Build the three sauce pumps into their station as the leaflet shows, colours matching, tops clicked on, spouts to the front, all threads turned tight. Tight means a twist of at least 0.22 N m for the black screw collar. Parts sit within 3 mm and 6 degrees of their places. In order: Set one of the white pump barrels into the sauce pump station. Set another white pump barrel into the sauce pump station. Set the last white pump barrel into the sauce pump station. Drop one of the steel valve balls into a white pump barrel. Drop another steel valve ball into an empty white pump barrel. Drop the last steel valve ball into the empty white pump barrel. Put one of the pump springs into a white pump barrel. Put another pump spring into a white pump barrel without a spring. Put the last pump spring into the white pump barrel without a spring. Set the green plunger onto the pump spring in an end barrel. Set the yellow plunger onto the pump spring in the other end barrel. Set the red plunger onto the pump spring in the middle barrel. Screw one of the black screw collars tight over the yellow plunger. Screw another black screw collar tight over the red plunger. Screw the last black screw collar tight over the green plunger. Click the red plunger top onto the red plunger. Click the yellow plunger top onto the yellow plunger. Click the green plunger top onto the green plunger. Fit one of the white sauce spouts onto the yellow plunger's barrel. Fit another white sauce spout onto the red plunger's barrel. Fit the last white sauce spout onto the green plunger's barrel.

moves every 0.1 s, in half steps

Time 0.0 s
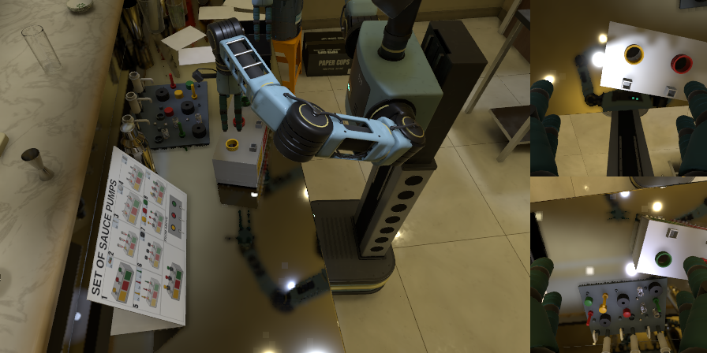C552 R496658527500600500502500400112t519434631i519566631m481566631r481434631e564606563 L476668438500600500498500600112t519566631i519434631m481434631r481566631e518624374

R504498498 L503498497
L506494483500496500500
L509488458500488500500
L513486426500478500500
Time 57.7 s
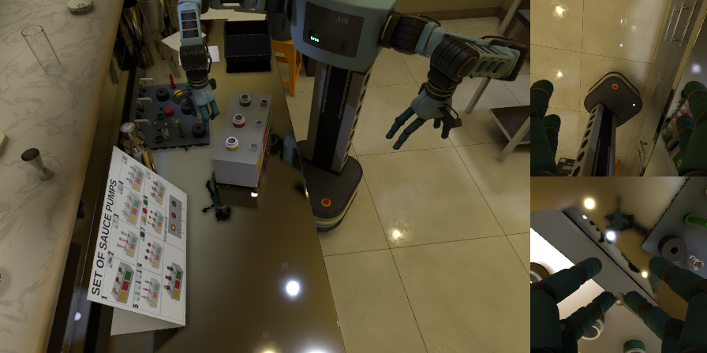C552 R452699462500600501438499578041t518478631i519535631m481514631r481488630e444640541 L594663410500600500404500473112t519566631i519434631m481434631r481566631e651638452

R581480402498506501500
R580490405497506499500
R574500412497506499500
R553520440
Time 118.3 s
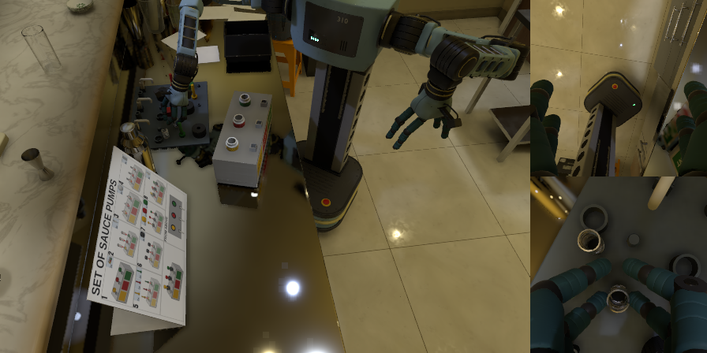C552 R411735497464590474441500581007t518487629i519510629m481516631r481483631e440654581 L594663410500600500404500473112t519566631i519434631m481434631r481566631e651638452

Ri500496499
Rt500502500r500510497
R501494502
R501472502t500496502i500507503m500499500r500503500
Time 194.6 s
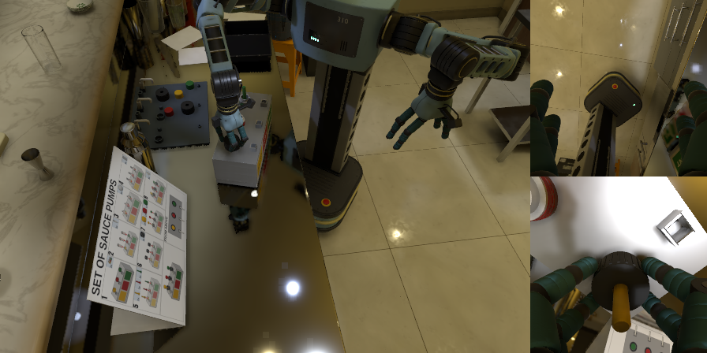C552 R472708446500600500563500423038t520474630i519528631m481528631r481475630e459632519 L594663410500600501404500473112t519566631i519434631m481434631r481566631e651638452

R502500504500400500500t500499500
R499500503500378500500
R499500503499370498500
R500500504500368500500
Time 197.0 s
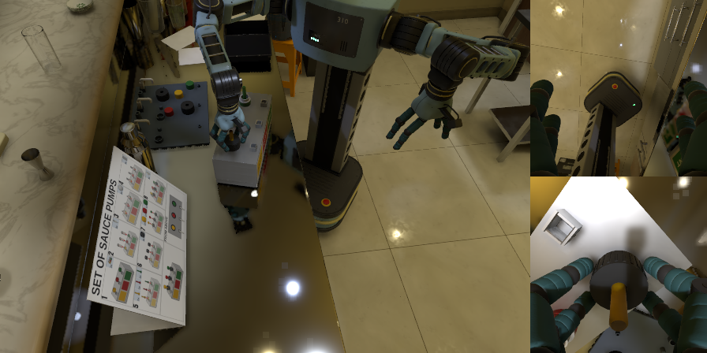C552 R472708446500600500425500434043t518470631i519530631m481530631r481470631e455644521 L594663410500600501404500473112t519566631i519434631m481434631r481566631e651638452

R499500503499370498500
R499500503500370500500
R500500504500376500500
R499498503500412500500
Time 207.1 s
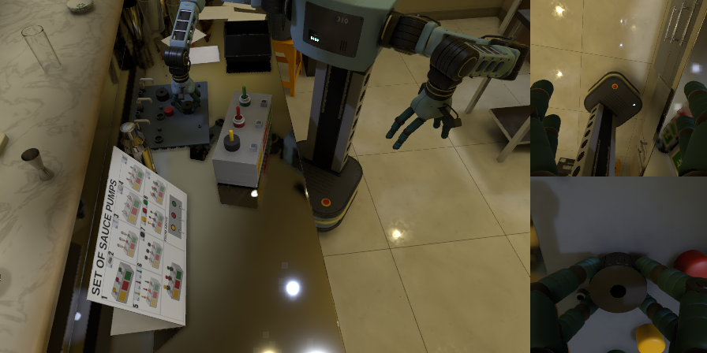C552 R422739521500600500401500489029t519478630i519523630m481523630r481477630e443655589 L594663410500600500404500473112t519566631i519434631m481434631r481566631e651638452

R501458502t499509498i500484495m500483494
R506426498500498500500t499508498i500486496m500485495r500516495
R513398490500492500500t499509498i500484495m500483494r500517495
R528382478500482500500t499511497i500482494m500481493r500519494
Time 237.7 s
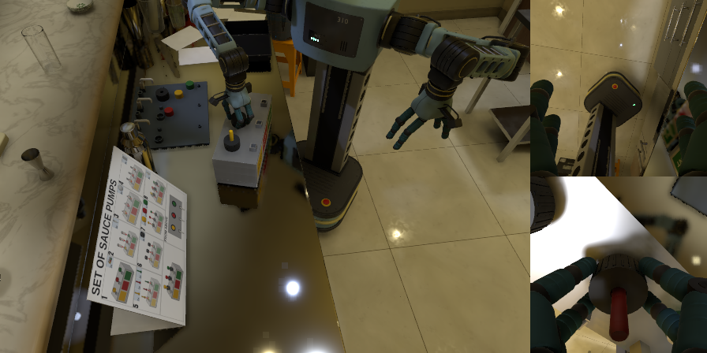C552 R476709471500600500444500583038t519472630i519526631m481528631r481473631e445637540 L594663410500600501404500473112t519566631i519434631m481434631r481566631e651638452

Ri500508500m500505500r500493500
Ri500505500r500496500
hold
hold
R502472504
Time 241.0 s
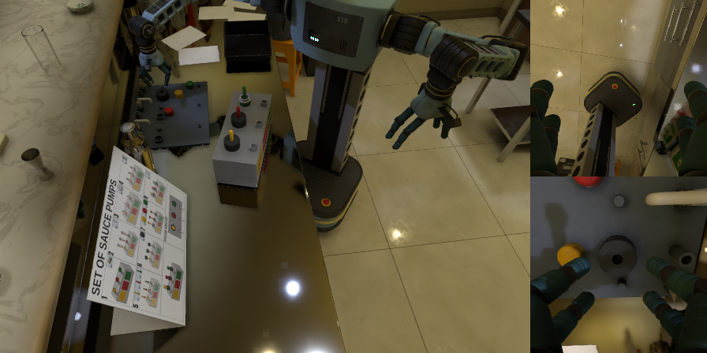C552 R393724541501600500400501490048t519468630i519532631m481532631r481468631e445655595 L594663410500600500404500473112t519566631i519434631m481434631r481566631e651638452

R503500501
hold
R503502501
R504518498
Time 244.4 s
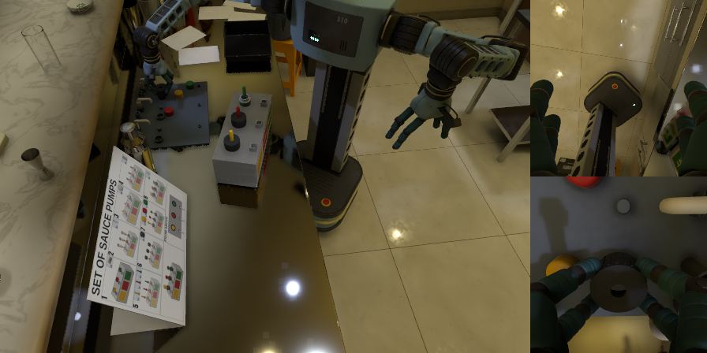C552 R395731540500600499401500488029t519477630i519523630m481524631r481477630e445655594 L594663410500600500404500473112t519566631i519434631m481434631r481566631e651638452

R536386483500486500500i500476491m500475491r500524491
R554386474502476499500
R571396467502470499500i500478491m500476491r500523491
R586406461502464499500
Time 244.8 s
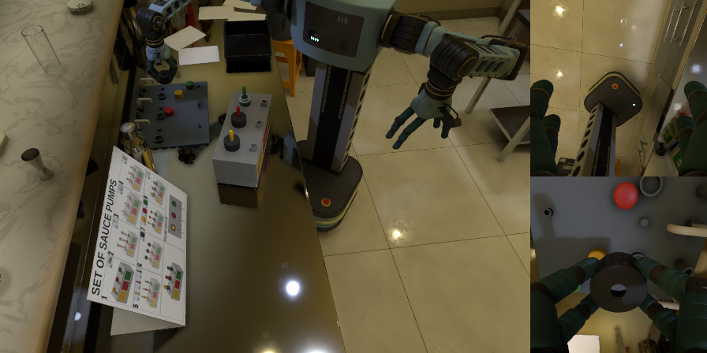C552 R404712535499600499403499475029t519477630i519523630m481524631r481477631e447654598 L594663410500600501404500473112t519566631i519434631m481434631r481566631e651638452

R596416455501460497500
R603426452501456497500t499512496i500479492m500478492r500522492
R607436450501454497500
R610442447499452498500
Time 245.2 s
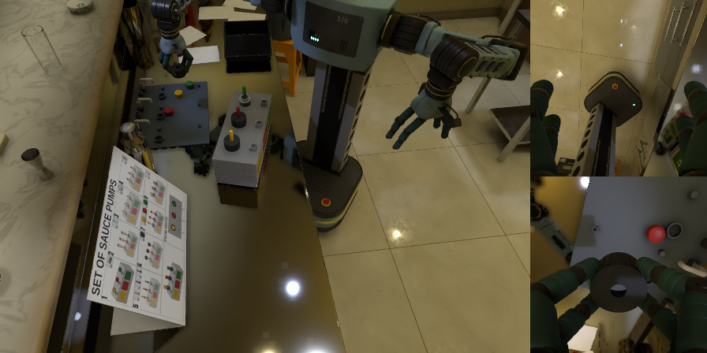C552 R422699526499600500413499450029t519477630i519523630m481524631r481477631e447654599 L594663410500600500404500473112t519566631i519434631m481434631r481566631e651638452

R614448445499450498500
R618454444501450497500t500513496i500478492m500476491r500523491
R620460445501450497500
R620466445501448497500
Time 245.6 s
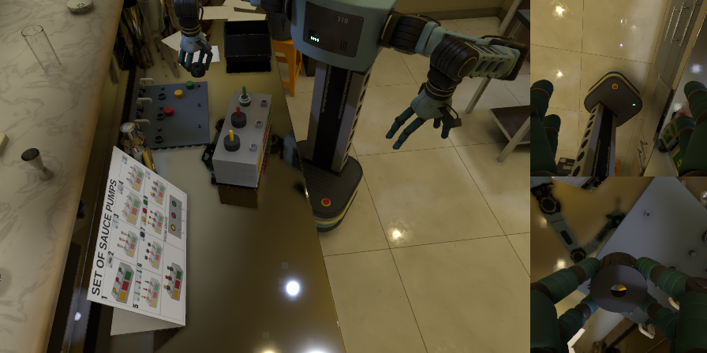C552 R442691516499600500432499427029t519477630i519522630m481524631r481477631e444651593 L594663410500600500404500473112t519566631i519434631m481434631r481566631e651638452

R619470443501448497500e478466435
R621474442501448497500
R621478442499448498500
R624484443498448496500
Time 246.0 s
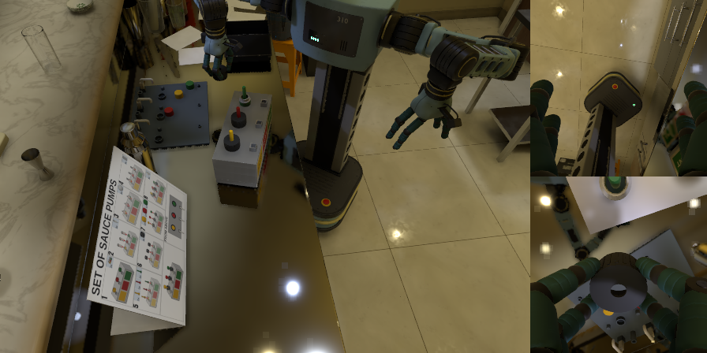C552 R463687506499600500458500409029t519477630i519522630m481524631r481477631e440645580 L594663410500600500404500473112t519566631i519434631m481434631r481566631e651638452

R618494446498450496500
R608512452500454496500e498466406
R581530465499464498500e502482424
R548548480e500500457
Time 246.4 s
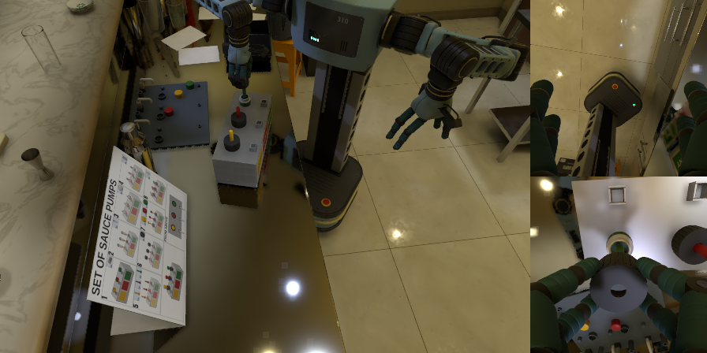C552 R480690498499600501482501402029t519477630i519522630m481524631r481477631e439639564 L594663410500600500404500473112t519566631i519434631m481434631r481566631e651638452

R519546494e498512484
R504530500498498496500
hold
hold
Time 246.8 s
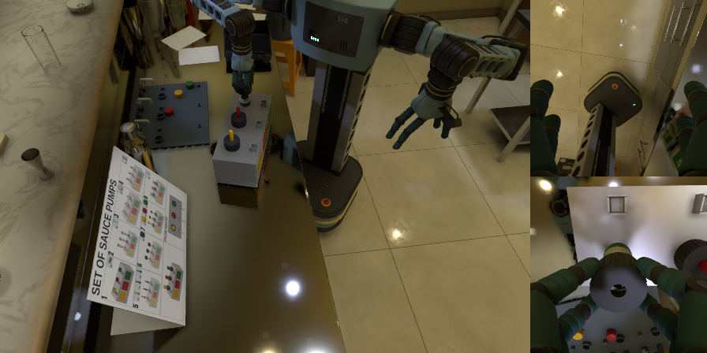C552 R481695497501600500484500401029t519477630i519522630m481524631r481477631e439641562 L594663410500600500404500473112t519566631i519434631m481434631r481566631e651638452

hold
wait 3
R500500504
hold
hold
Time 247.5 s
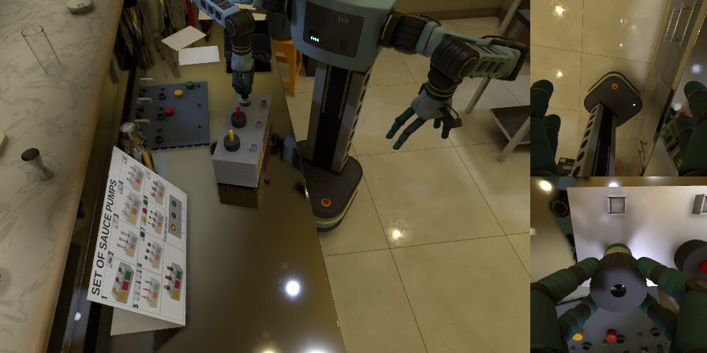C552 R481695497501600500484500401029t519477630i519522630m481524631r481477631e439641562 L594663410500600501404500473112t519566631i519434631m481434631r481566631e651638452

hold
R500500504
R500502504
R500506504
R499508503
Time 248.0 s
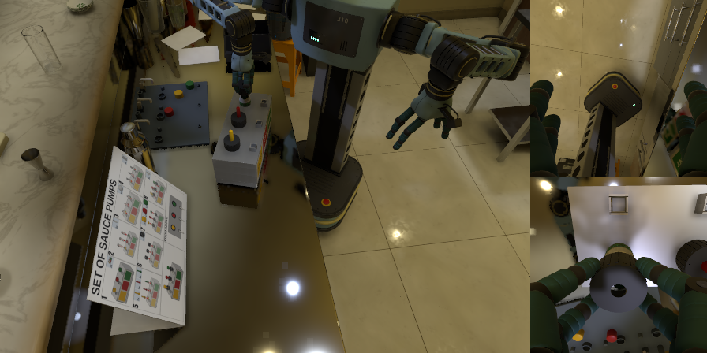C552 R481696498501600500484500401029t519477630i519522630m481524631r481477631e439641562 L594663410500600501404500473112t519566631i519434631m481434631r481566631e651638452

R501512502
R501514502
R501516502
R501516502
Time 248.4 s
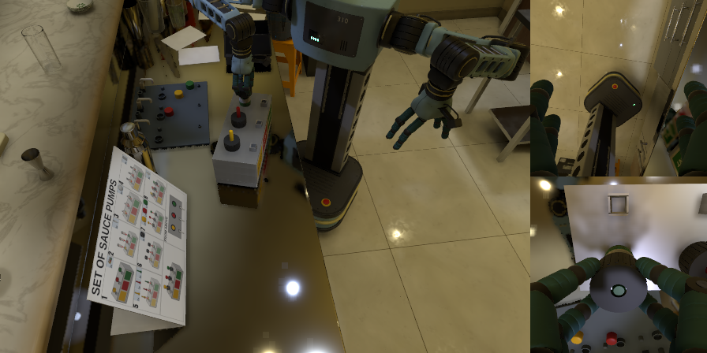C552 R481698497501600500484500401029t519477630i519522630m481524631r481477631e439642562 L594663410500600501404500473112t519566631i519434631m481434631r481566631e651638452

hold
hold
hold
hold
R499510503
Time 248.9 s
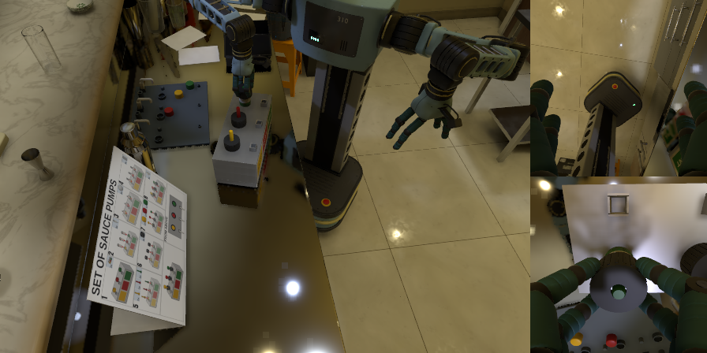C552 R481699497501600500484500401029t519477630i519522630m481524631r481477631e439643562 L594663410500600501404500473112t519566631i519434631m481434631r481566631e651638452

R500522504
R500528504
R501526502
R501522502
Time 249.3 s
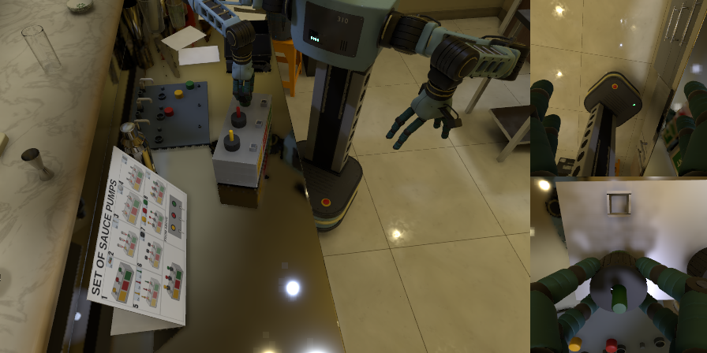C552 R481704498501600500484500401029t519477630i519522630m481524631r481477631e439644562 L594663410500600500404500473112t519566631i519434631m481434631r481566631e651638452

R501516502
R501510502
hold
hold
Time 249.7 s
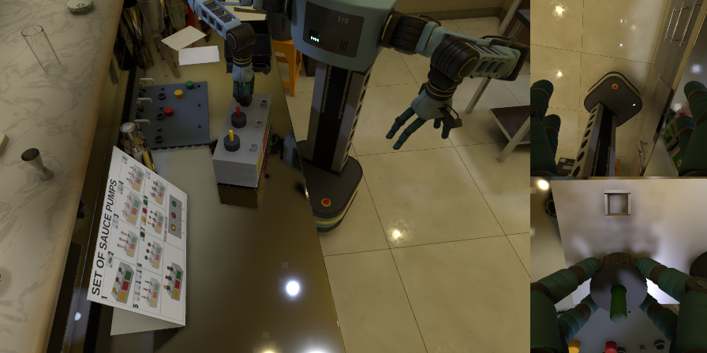C552 R481705497501600500484500401029t519477630i519523630m481524631r481477630e439645562 L594663410500600501404500473112t519566631i519434631m481434631r481566631e651638452

R502502504500544500500
R502502504500590500500e503492497
R502502504500622500500i501478492m501476491r501523492
R502502504502630499500i501478492m501476491r501523492
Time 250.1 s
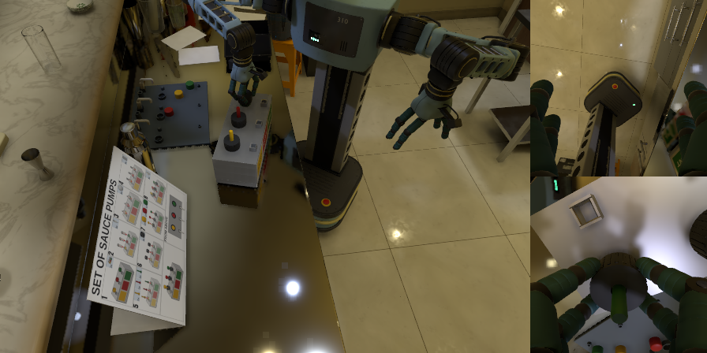C552 R481706497500600500438500422029t519477630i519523630m481524631r481477630e439644562 L594663410500600501404500473112t519566631i519434631m481434631r481566631e651638452

R502502504502632499500i501478492m501476491r501523492
R502502504502632499500i501478492m501476491r501523492
R502502504500634500500i501478492m501476491r501523492e500496500
R502502504500634500500t499512497i501478492m501476491r501523492
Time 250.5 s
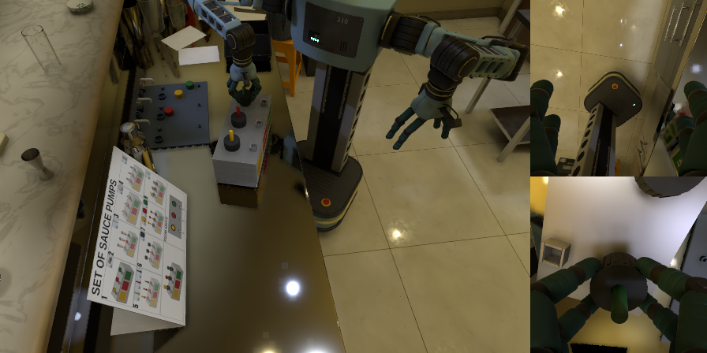C552 R480706497500600500400500490029t519477630i519523630m481524631r481477631e439644561 L594663410500600500404500473112t519566631i519434631m481434631r481566631e651638452

R502502504500634500500i501478492m501476491r501523492
R502502504502632499500i501478492m501476491r501523492
R502502504502632499500i501479492m501477491r501522492e501496497
R502502504502634499500i501479492m501477491r501522491
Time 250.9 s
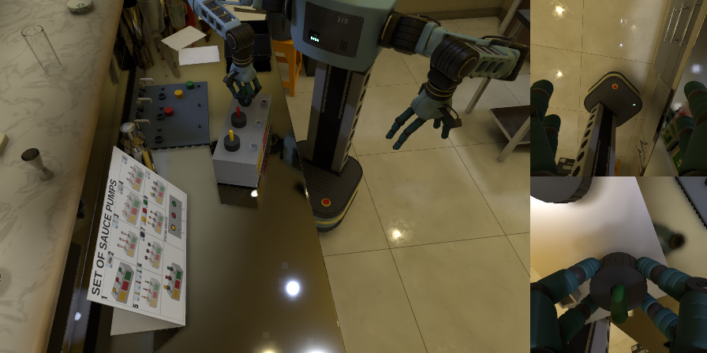C552 R480706497501600500424500565030t519477630i519523630m481524631r481477631e439644562 L594663410500600501404500473112t519566631i519434631m481434631r481566631e651638452

R502502504500634500500i501479493m501477492r501522492
R502502504501634502500i501479493m501477492r501522492
R502502504501632502500i501479493m501477492r501522492e500496496
R503502503502632499500i501480493m501478492r501522492
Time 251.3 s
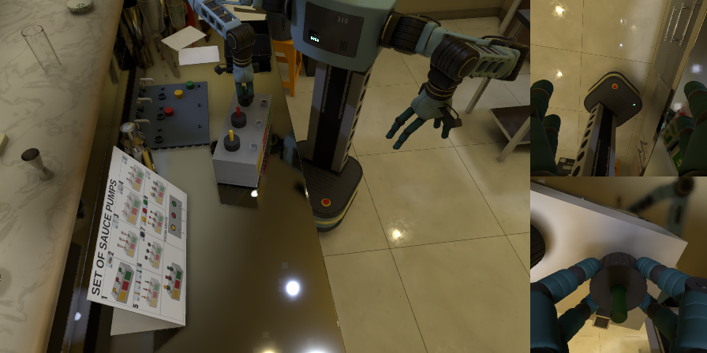C552 R480706497500600500494500600030t518477630i519522630m481524631r481477631e439643562 L594663410500600500404500473112t519566631i519434631m481434631r481566631e651638452

R503502503502632499500i501480493m501478492r501522492
R502502504502634499500t500512497i501480493m501478492r501521492
R502502504502634499500i501480493m501478492r501521492e501496497
R503502503500634500500i501480493m501478492r501522492
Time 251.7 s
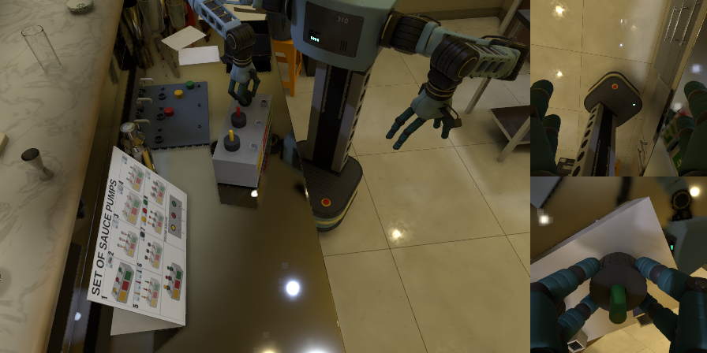C552 R480706498500600500568500573030t519477630i519522630m481523631r481477631e439643562 L594663410500600501404500473112t519566631i519434631m481434631r481566631e651638452

R501502502500632500500i501480493m501478492r501522492
R501502502502632499500i501480493m501478492r501522492e501494497
R501502502502632499500i502480493m501478492r501522492
R501502502502634499500i502480493m502478492r502521492
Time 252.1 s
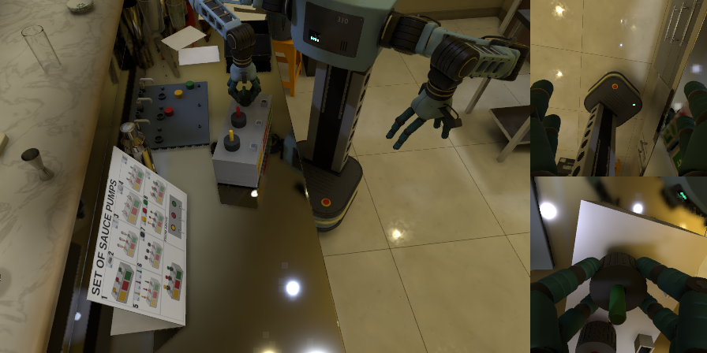C552 R480706497500600500600500502030t519477630i519522630m481523631r481477631e439642562 L594663410500600501404500473112t519566631i519434631m481434631r481566631e651638452

R501502502500634500500i502480493m502478492r502521492
R501502502500626500500t499511497i502481493m502479492r502521492
R501502502500588500500i502481493m502479492r502521492e501494497
R501502502500546500500i502481493m502479492r502521492
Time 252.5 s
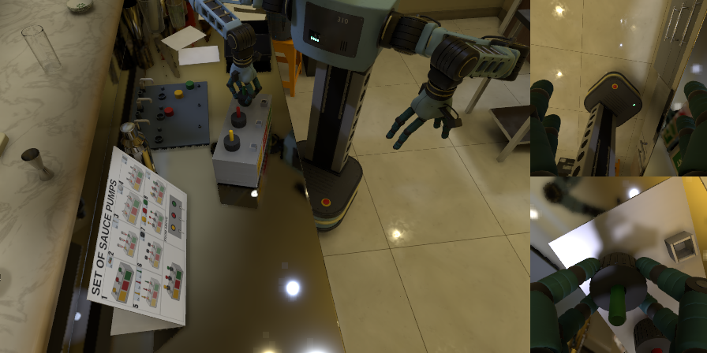C552 R481706497500600500580500440030t518476630i519522630m481524631r481477631e439642561 L594663410500600500404500473112t519566631i519434631m481434631r481566631e651638452

Ri502480493m502478492r502521492
Rt500512497i502480493m502478492r502522492
Ri502480493m502478492r502522492
Rt500509498i501485495m501483494r501517495
R501502502499498498500t500503500i500495499m500494499r500506499
R501502502499494498500t500499500i500501500m500501500r500499500
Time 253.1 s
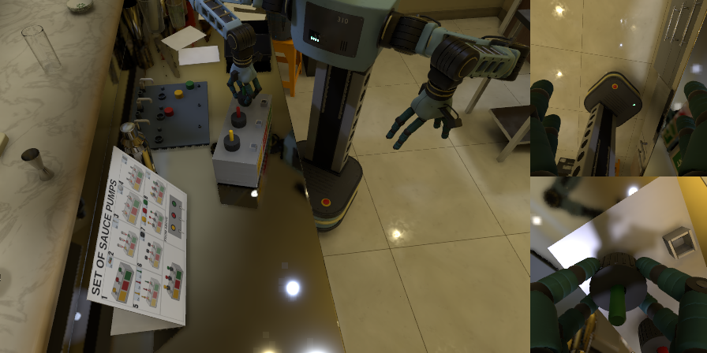C552 R481706497500600500578500438030t519476630i519523630m481524631r481476631e439641561 L594663410500600501404500473112t519566631i519434631m481434631r481566631e651638452

R501502502500482500500t500497500i500503500m500503500r500497500
R501502502500466500500t500496500i500504500m500504500r500496500
R501500502500432500500
R501498502500400500500
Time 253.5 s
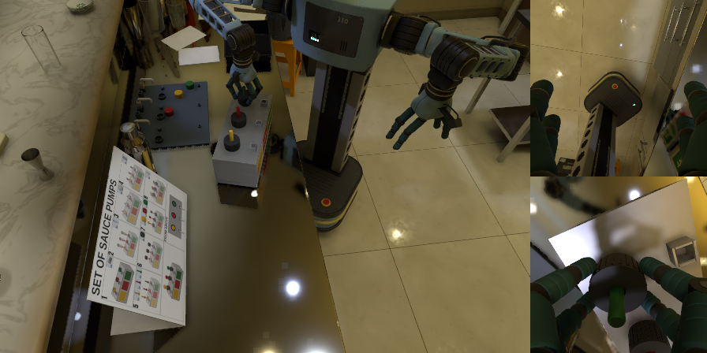C552 R481706497500600500589500455038t519472631i519527631m481527631r481472631e439642561 L594663410500600501404500473112t519566631i519434631m481434631r481566631e651638452

R499498503500378500500
R499500503498368501500i500502500m500501500r500499500e500500500
R499500503497366499500t500499500i500502500m500502500
R501500502497366499500i500502500r500499500
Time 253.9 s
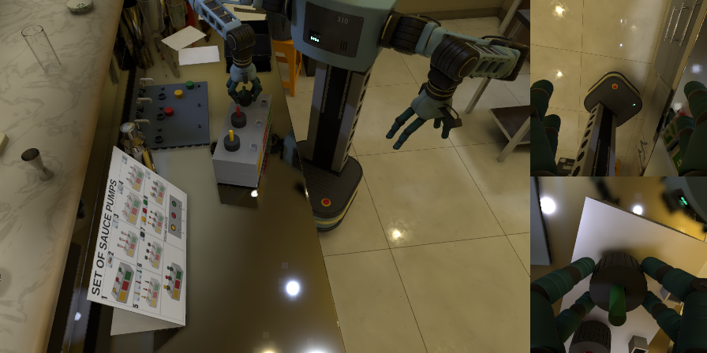C552 R480706497500600500596500529040t519472631i519528631m481528631r481471631e439642561 L594663410500600500404500473112t519566631i519434631m481434631r481566631e651638452

R502500504500368500500t500499500r500499500
R501500502500368500500e500498496
R501498502498366501500i500501500
R501498502498366501500
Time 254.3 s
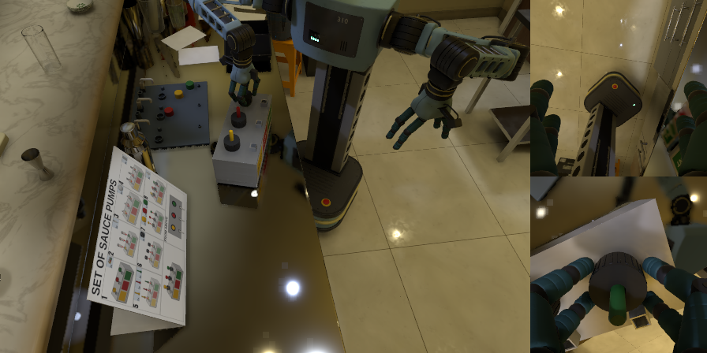C552 R481706497501600500545499590042t519471631i519529631m481530631r481471631e439642561 L594663410500600501404500473112t519566631i519434631m481434631r481566631e651638452

R499498503498366501500t500499500
R499500503500366500500
R501500502499366498500e498502501
R501500502499366498500
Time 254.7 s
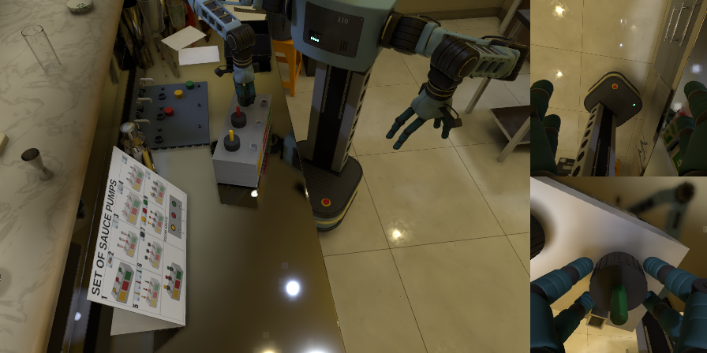C552 R481706497500600501465500594043t519470631i519530631m481530631r481470631e439644561 L594663410500600500404500473112t519566631i519434631m481434631r481566631e651638452

R501500502497368499500
R501500502498368501500
R502500504498368501500e500500500
R499498503498366501500
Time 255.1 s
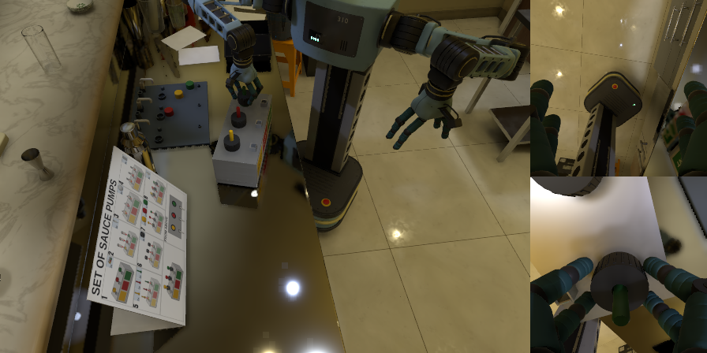C552 R481706497500600500408500539043t519470631i519530631m481530631r481470631e439644561 L594663410500600501404500473112t519566631i519434631m481434631r481566631e651638452

R499498503499366498500
R499498503499366498500
R501500502500366500500e499498498
R501500502498366501500
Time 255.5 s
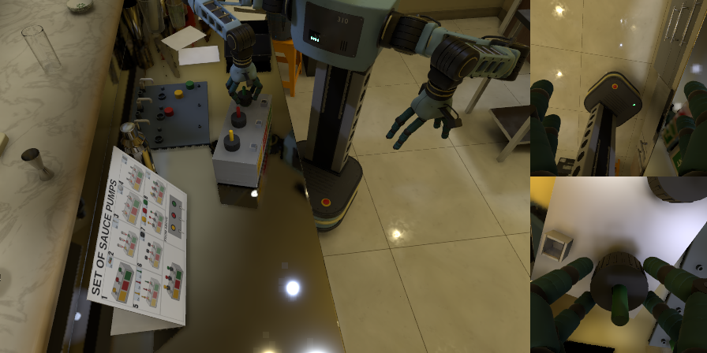C552 R481706497501600500408501460043t519470631i519530631m481530631r481470631e439644561 L594663410500600501404500473112t519566631i519434631m481434631r481566631e651638452

R501500502498368501500
R501500502499368498500
R499500503500368500500e500498500
R499500503500366500500
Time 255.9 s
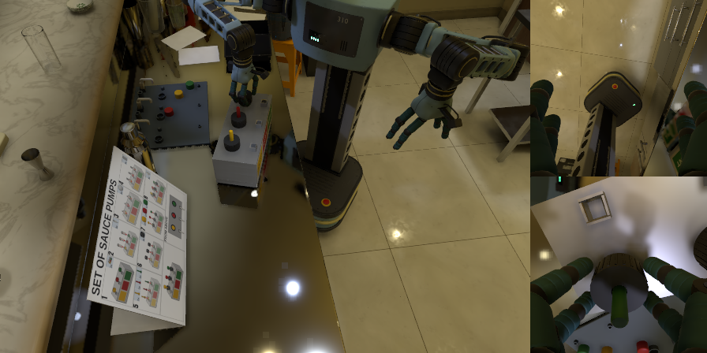C552 R481706497501600500466500406043t519470631i519530631m481530631r481470631e439645561 L594663410500600501404500473112t519566631i519434631m481434631r481566631e651638452

R501498502500366500500
R501498502500374500500
R501500502500412500500
hold
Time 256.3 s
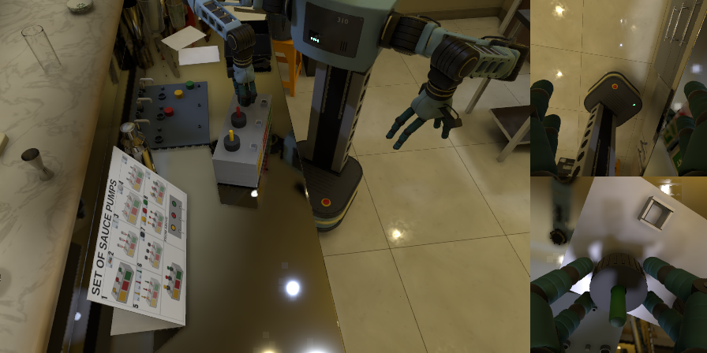C552 R481706497500600500538500408043t519470631i519530631m481530631r481470631e439645561 L594663410500600501404500473112t519566631i519434631m481434631r481566631e651638452

R501500502500486500500
hold
hold
R499500503500502500500t500504500i500496500m500495500r500505500
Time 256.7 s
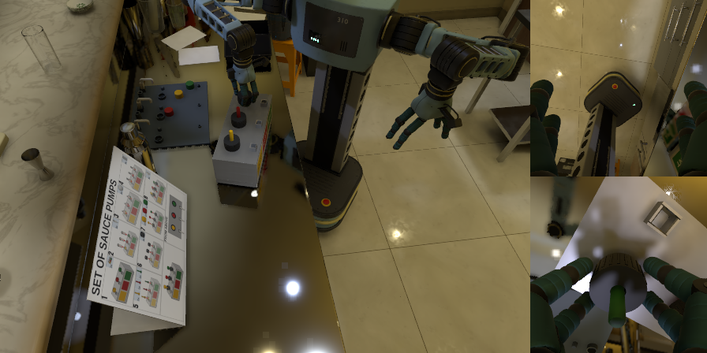C552 R481706497500600500544500410043t519470631i519530631m481530631r481471631e439645561 L594663410500600501404500473112t519566631i519434631m481434631r481566631e651638452

R500500504500506500500
R500500504500518500500t500504500i500496500
R501498502500534500500t500504500i500496500m500496500r500504500
R501498502500568500500t500505499i500491498m500490498r500509498e500492500
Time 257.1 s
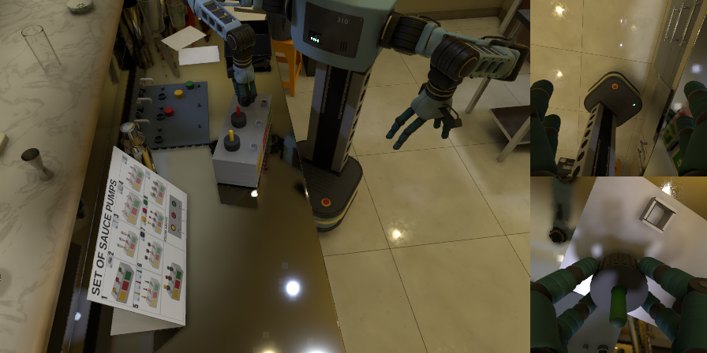C552 R481706497500600501531500405034t519475631i519525631m481526631r481475631e439645561 L594663410500600501404500473112t519566631i519434631m481434631r481566631e651638452

R501500502500600500500t500514495i500477492m500476491r500523491
R501500502500622500500t500521492i500468486m500467485r500533485
R501500502500630500500i500469485m500466484r500533484
R502498504500634500500i500471487m500469486r500531486
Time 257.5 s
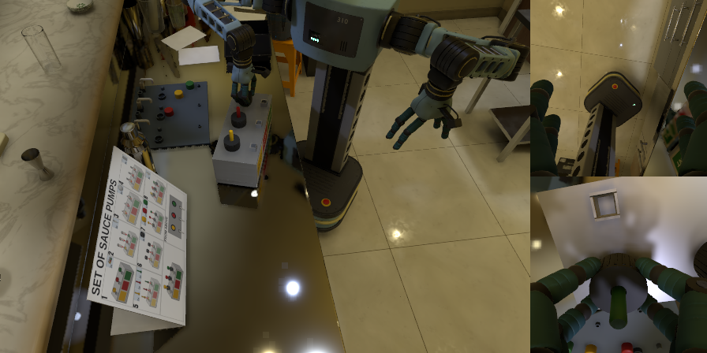C552 R481707497501600500460500408028t519478629i519522630m481523630r481477630e439645561 L594663410500600501404500473112t519566631i519434631m481434631r481566631e651638452

R502498504500634500500t499517494i500473488m500470487r500529487e502492499
R502498504500634500500t499516495i500474489m500472488r500528488
R502498504500634500500t499515495i500475490m500473489r500527489
R502498504500634500500t499514495i500476490r500526489
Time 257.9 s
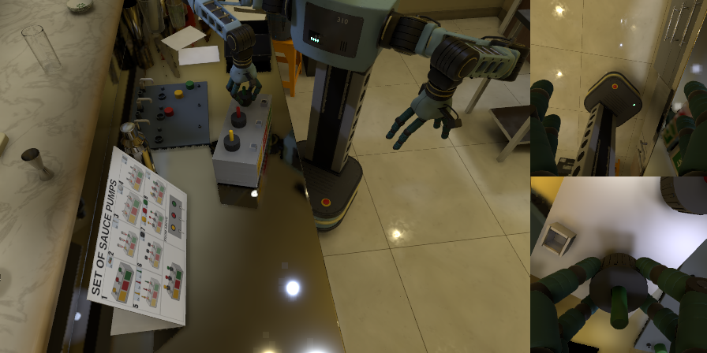C552 R480707497501600500406500466028t519478630i519522630m481524630r481477630e439644562 L594663410500600501404500473112t519566631i519434631m481434631r481566631e651638452

R502498504500634500500i500477491m500474490
R502498504502634499500t499514496e501494497
R502498504502632499500
R502498504502632499500
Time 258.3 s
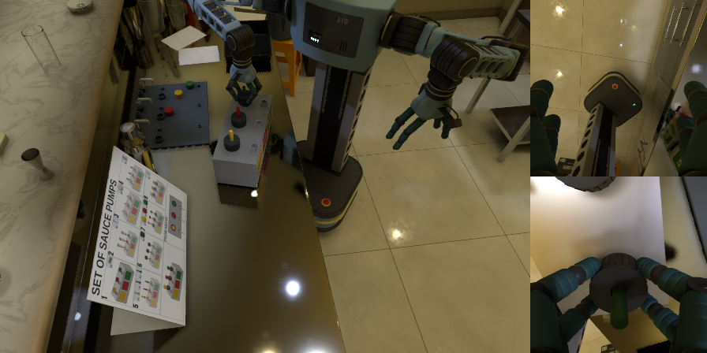C552 R480707497501600500411501545029t519477630i519522630m481524630r481477630e439644562 L594663410500600501404500473112t519566631i519434631m481434631r481566631e651638452

R502498504501634502500
R502498504501634502500m500475490r500525490
R502498504500634500500i500478491e503492497
R502498504500634500500
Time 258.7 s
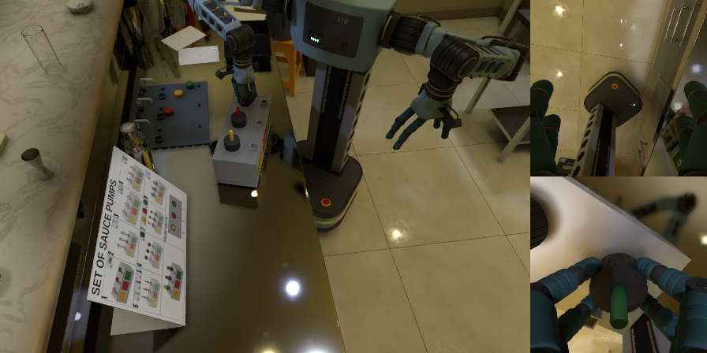C552 R480707497500600500472500596029t519477630i519522630m481524630r481477630e439644562 L594663410500600501404500473112t519566631i519434631m481434631r481566631e651638452

R502498504502634499500t499513495r500524490
R503498503502632499500
R503498503502632499500
R503498503500634500500t499515496i500477491m500474490r500526490
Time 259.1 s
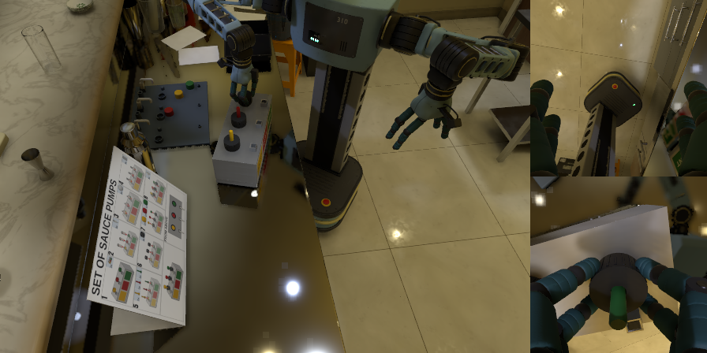C552 R480707497500600500550500587029t519477629i519522630m481524630r481477630e439643562 L594663410500600501404500473112t519566631i519434631m481434631r481566631e651638452

R503498503502634499500t500515495i500476490m500473489r500527488e502492495
R503498501502634499500t500516495i500475490m500472488r500528488
R501498502502632499500
R501498502500634500500t499515495i500476490m500473489r500527489
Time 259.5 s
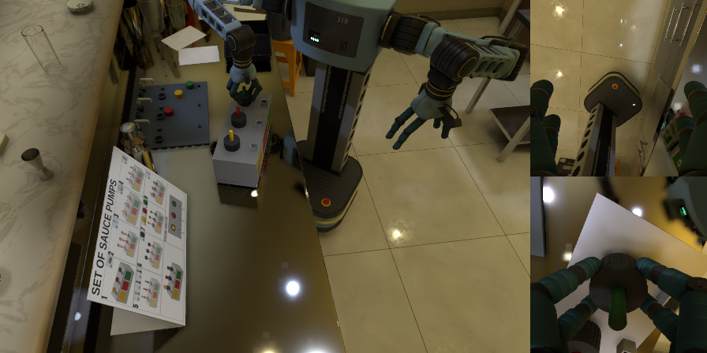C552 R480707498501600500597499523028t520477629i519522630m481523630r481477630e439642561 L594663410500600500404500473112t519566631i519434631m481434631r481566631e651638452

R501498502500634500500
R501498502500634500500e501494497
R501498502502626499500
R501498502502588499500
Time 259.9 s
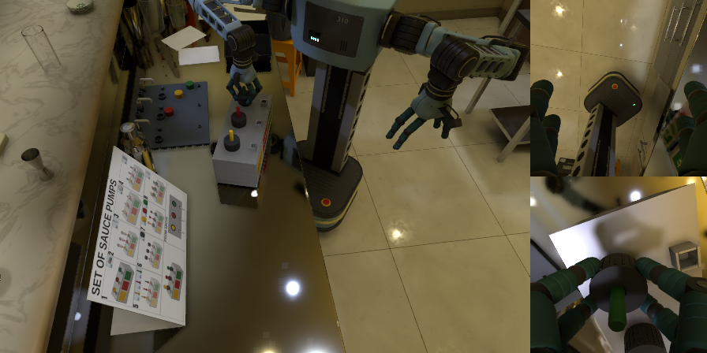C552 R481707497500600500585500448029t519477629i519522630m481524630r481477630e439642561 L594663410500600500404500473112t519566631i519434631m481434631r481566631e651638452

hold
R501498502500514500500
Rt499509498i501484495m501481494r501518494
Rt499508498i501485495m501482494r501518494
Ri501485495m501482494
Rt500507499i501488497m501486496r501514496
R501498502500498500500t500502500i500496499m500495499r500505499
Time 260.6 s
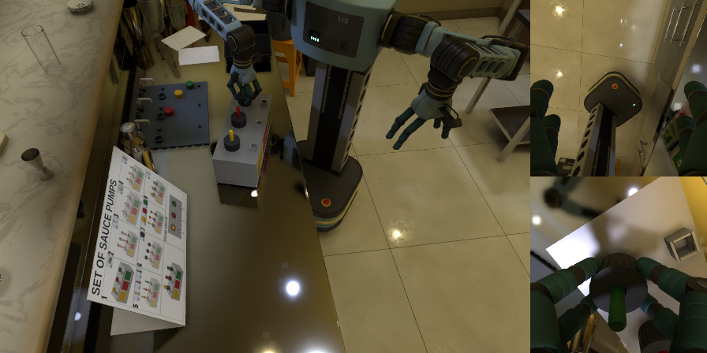C552 R481707497500600500579500438030t519476630i519523630m481524631r481477631e439642561 L594663410500600501404500473112t519566631i519434631m481434631r481566631e651638452

R501498502500494500500t500499500i500501500m500501500r500499500
R501498502499482498500t500497500i500503500m500503500r500497500
R501500502499466498500t500497500i500503500m500504500r500497500
R501500502497432499500
